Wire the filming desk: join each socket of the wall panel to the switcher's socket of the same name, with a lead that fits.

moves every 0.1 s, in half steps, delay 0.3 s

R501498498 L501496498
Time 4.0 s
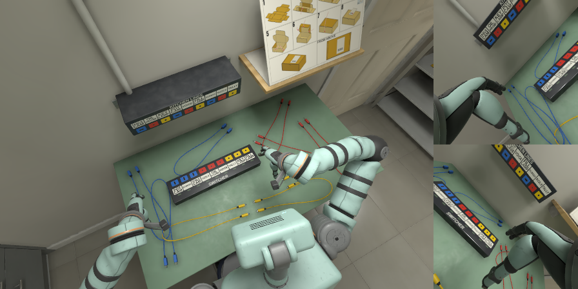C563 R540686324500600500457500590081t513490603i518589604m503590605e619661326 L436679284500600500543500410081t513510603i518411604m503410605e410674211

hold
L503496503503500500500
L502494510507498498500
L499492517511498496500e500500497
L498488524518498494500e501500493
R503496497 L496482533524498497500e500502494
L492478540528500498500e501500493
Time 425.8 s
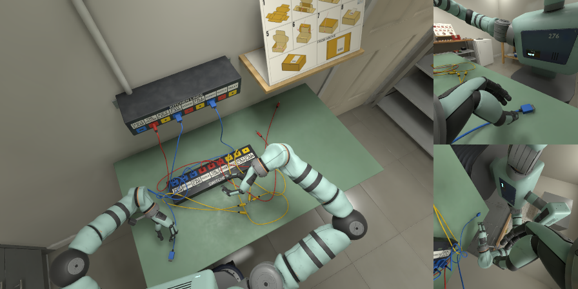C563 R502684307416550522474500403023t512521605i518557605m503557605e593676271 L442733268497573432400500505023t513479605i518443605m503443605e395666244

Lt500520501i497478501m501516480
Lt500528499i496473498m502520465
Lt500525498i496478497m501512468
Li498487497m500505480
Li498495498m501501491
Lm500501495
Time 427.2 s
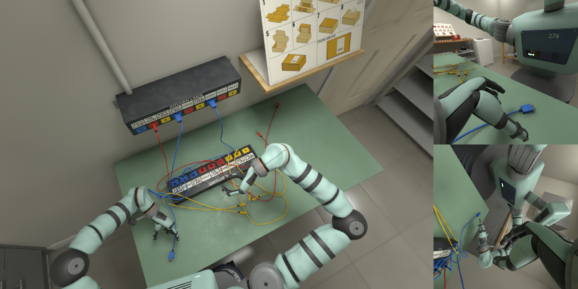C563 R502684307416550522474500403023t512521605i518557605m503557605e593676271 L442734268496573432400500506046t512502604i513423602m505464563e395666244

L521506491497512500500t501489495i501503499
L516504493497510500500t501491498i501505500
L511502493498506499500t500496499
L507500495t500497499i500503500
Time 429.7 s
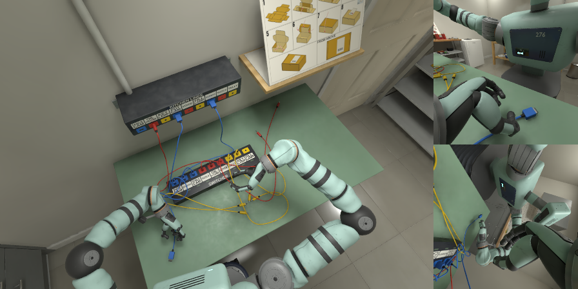C563 R510684311416550522474500403023t512521605i518557605m503557605e602676275 L448736267488571430402500517019t513483591i514439591m505464562e404667249

L475498487 B500486500
L473498488 B499486500
L472498487 B499485499
L470496483 B500484499
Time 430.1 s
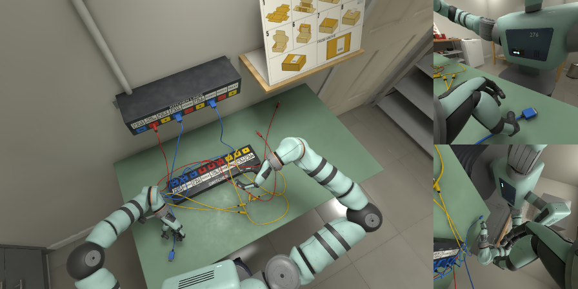C563 R516683313416550522474500403023t512521605i518557605m503557605e607676277 L448736266488571431402500517019t513483591i514439591m505464562e405667248

L472496484 B500484500
L469498487 B499484500
L469498484 B499484500
L470498483e491498492 B500484500
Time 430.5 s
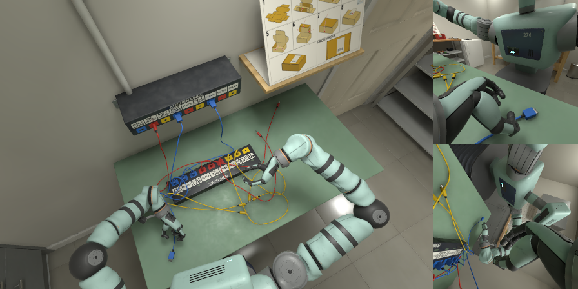C563 R522684316416550522474500403023t512521605i518557605m503557605e614676280 L448736267488571431402500518019t513483591i514439591m505464562e407666248

L470498486 B500484500
L469496487 B499483500
L469498484 B499483500
L470496483 B500483500
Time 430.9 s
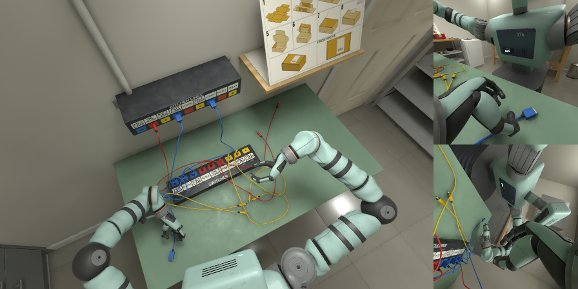C563 R529683319416550522474500403023t512521605i518557605m503557605e621675282 L448736267488571431402500518019t513483591i514439591m505464562e411665247

L469496484 B500483500
L468498486 B499483500
L469498484 B499484500
L470496483 B500484500
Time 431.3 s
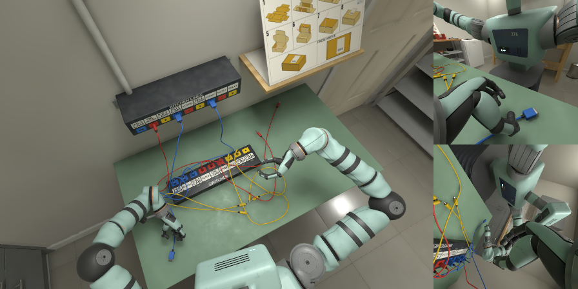C563 R536684322416550522474500403023t512521605i518557605m503557605e628675285 L448736267488571431402500518019t513483591i514439591m505464562e414664247

L469498484 B500484500
L469498487 B499484500
L472498487 B499485500
L473496485 B500485500
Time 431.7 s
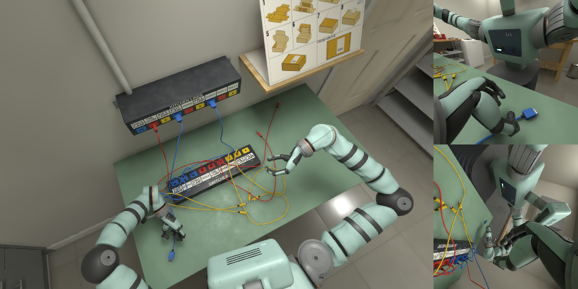C563 R543684324416550522474500403023t512521605i518557605m503557605e634675288 L448736266488571431402500517019t513483591i514439591m505464562e417664246

L473498485 B500485499
L473498488 B499486499
L475498487 B499487500
L476498485 B500487500
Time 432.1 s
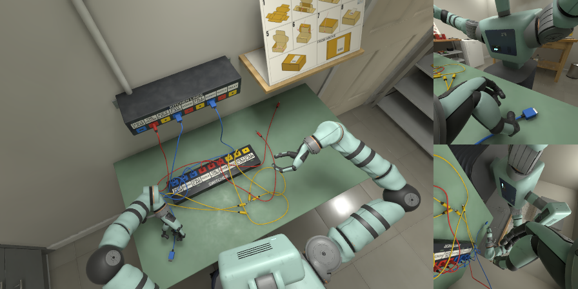C563 R549684327416550522474500403023t512521605i518557605m503557605e641675291 L448736267488571431402500518019t513483591i514439591m505464562e421664246

L476498488e500500500 B500487500
L479498490 B500488500
L481496489 B500489500
L481496489 B500490500
